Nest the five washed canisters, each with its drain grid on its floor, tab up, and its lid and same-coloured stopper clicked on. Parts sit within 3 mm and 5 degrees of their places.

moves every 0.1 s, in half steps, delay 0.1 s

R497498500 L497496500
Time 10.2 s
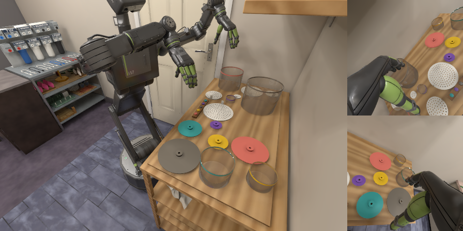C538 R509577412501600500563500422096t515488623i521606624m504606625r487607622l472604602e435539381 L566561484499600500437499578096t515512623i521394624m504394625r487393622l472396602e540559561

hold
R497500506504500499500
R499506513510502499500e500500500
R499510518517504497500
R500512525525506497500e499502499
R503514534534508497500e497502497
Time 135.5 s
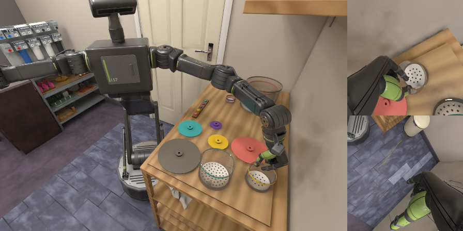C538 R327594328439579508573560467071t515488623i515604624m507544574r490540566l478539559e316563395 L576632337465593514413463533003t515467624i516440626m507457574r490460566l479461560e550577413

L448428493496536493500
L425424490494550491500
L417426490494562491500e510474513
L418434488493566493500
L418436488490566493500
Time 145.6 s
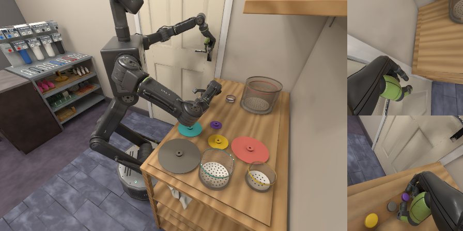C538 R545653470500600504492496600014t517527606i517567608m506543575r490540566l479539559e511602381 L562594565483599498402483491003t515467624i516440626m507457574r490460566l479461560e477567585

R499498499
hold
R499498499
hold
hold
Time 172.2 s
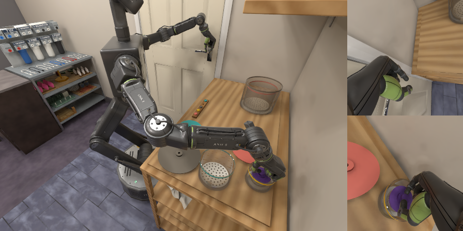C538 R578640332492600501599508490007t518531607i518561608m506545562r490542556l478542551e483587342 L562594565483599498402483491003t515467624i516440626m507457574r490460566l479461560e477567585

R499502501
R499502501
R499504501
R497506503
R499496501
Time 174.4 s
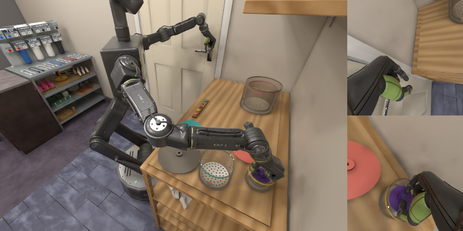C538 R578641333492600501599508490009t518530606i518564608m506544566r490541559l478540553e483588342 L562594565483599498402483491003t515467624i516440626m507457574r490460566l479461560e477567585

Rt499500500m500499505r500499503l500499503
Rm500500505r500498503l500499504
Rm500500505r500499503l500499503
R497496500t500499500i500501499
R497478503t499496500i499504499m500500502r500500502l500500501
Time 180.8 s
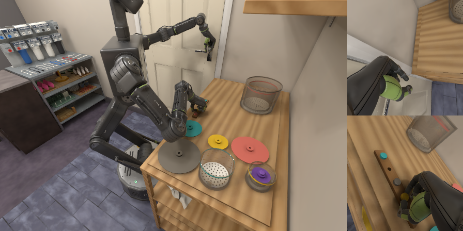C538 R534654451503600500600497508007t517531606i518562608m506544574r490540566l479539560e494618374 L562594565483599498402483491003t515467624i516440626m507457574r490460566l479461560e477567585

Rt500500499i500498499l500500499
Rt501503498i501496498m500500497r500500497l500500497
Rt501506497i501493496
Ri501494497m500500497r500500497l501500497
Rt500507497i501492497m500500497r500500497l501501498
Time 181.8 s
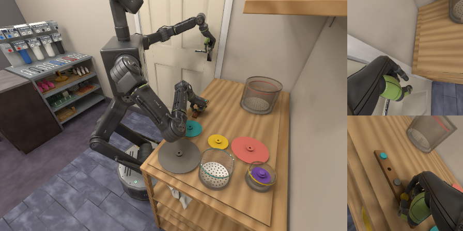C538 R534653451503600500600497508006t518532606i518561608m507544566r491540560l479540554e494618374 L562594565483599498402483491003t515467624i516440626m507457574r490460566l479461560e477567585

R503470483500504500500
R507458465500508500500r500501499l500501499
R514460435500516500500
R519470408500524500500
R522480394500532500500e473468436
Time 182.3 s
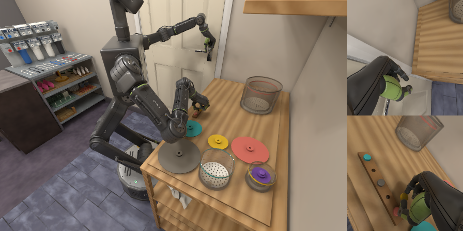C538 R537645441503600500600497500006t518532606i518561608m507545565r490542558l478541552e494615369 L562594565483598498402483491003t515467624i516440626m507457574r490460566l479461560e477567585

R523484393500536500500e472466438
R523488395500536500500e472468446
R523492395500536500500
R523492395499538501500
R524492394499538501500
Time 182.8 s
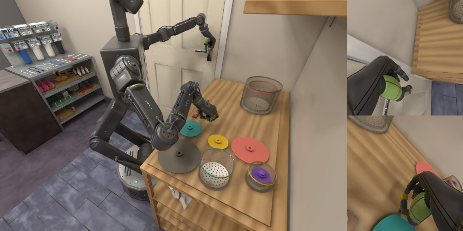C538 R542642413504600499594496467006t518532606i518561608m507545565r490542558l478541552e486607353 L562594565483598498402483491003t515467624i516440626m507457574r490460566l479461560e477567585

R524496394500534500500
R524502394500530500500
R519514411500524500500e473470470
R514524435499516499500
R506522463499508499500i501496498
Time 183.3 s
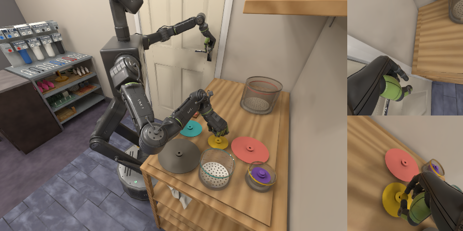C538 R548643387503600499582497443006t518532606i518561608m507545565r490542558l478541552e477598343 L562594565483599498402483491003t515467624i516440626m507457574r490460566l479461560e477567585

hold
hold
hold
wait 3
R499498501
hold
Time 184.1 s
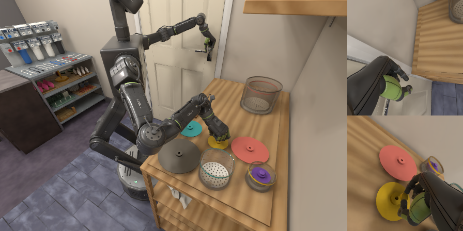C538 R549645384503600498581496441006t518532606i518561608m507545565r490542558l478541552e475598342 L562594565483599498402483491003t515467624i516440626m507457574r490460566l479461560e477567585

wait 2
R499498501
R500502503
R501506504
R500508506
R500508506
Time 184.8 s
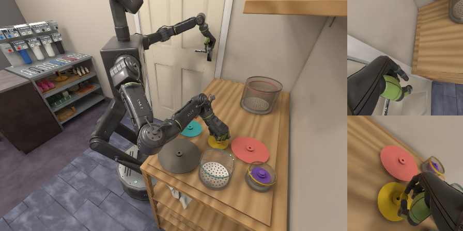C538 R549646384503600498581496441006t518532606i518561608m507545565r490542558l478541552e476598343 L562594565483599498402483491003t515467624i516440626m507457574r490460566l479461560e477567585

R500506506
R501506504
R501508499
R500508494
R497506494
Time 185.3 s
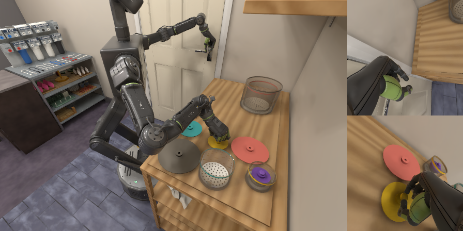C538 R550649386503600498581496441006t518532606i518561608m507545565r490542558l478541552e476600344 L562594565483599498402483491003t515467624i516440626m507457574r490460566l479461560e477567585

R497504497
R499504499
R499508499i500495498r500501499
R500498500t500504498i500494498m500500499
Rt501505498i501494498m500500498r500501499l500500499
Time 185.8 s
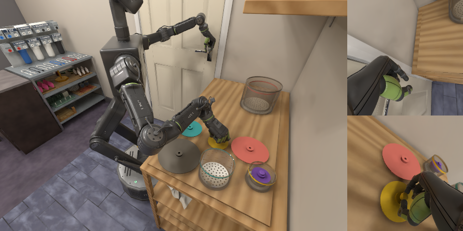C538 R550650385504600498581496441006t518532606i518561607m507545565r490542558l478541552e476600344 L561594565483599498402483491003t515467624i516440626m507457574r490460566l479461560e477567585

Rr500501499
R497498500
hold
hold
Rt500502499i500496499r499500499
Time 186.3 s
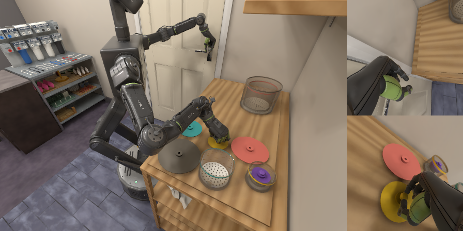C538 R550649385503600498581496441006t518532606i518561608m507545563r490543557l478541551e476600344 L562594565483598498402483491003t515467624i516440626m507457574r490460566l479461560e477567585

R499500499
R499502499m500500501r500499500l500500501
R497504500i501496498r500499501
Rt500503498r500500501
Rt500504498i501495497r500501500l501500500
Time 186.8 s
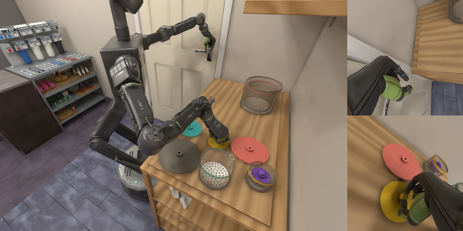C538 R550650385504600498581496441006t518532606i518561608m507545564r490542557l478541552e476600344 L561594565483599498402483491003t515467624i516440626m507457574r490460566l479461560e477567585

Rt500505498i501494497m500500499
Ri501493497r500500499l500500499
Rt501507497i502492496r500500499
R500504500
R500508500
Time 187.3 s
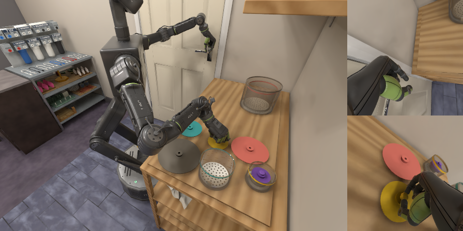C538 R550650385504600498581496441005t518532606i518561607m507545563r490543556l478541551e476600344 L562594565483599498402483491003t515467624i516440626m507457574r490460566l479461560e477567585

R499498499t501506498
R497498500
hold
R499500501
hold
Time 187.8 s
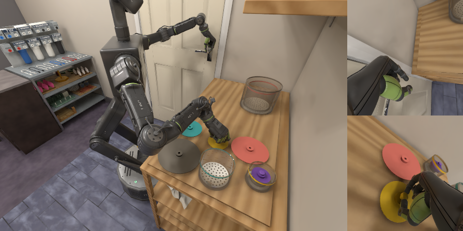C538 R550650385503600498581496441005t518533606i519561607m507545563r490543556l478541551e476600344 L562594565483598498402483491003t515467624i516440626m507457574r490460566l479461560e477567585

hold
R499472501
R499452501
R500466500499500501500t501505498i500493497
R500498503t501502499i500495498l501501500
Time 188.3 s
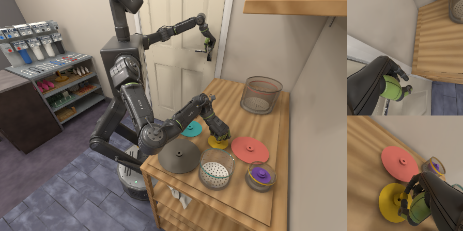C538 R550645385503600498581496441005t518532606i519561607m507545563r490543556l478541551e476599343 L562594565483598498402483491003t515467624i516440626m507457574r490460566l479461560e477567585

Ri500496498l501500500
Rm500500501r500500501l501500501
hold
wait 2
R499500499
R497504500
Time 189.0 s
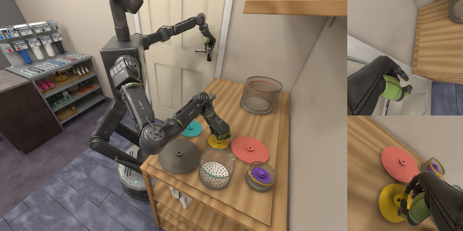C538 R550645385502600498581497441006t519532606i518561608m507545564r490543557l478542552e477599344 L562594565483599498402483491003t515467624i516440626m507457574r490460566l479461560e477567585

R497506500
R497508500
R499508501
R497508503
R496508501t499502499m500500501
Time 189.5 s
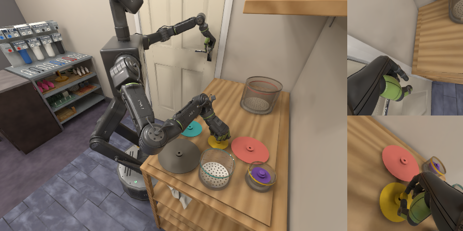C538 R550647385502600498581497441006t519532606i518561608m507545564r490543557l478542552e477600344 L562594565483599498402483491003t515467624i516440626m507457574r490460566l479461560e477567585

R497508497
R499508496
R500506494
R499504496
R497504497
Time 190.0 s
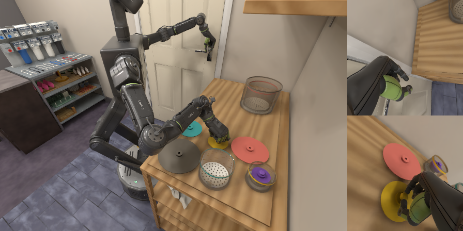C538 R550650385502600498581497441006t518532606i518561607m507545565r490543557l478542552e476601344 L562594565483599498402483491003t515467624i516440626m507457574r490460566l479461560e477567585

R499506499
R499508499t500503498i501495498m500500499
R500498500t500505498i501494498r500500499
Rm500500498l500500499
hold
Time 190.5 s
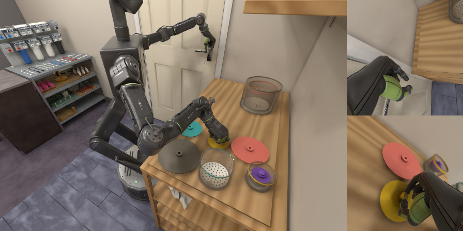C538 R550650385503600498581496441005t517532606i518561607m507545564r490543557l478542552e476601344 L561594565483599498402483491003t515467624i516440626m507457574r490460566l479461560e477567585

R497498500
hold
hold
R500500500t501502499i501496498
R500502500m500500501
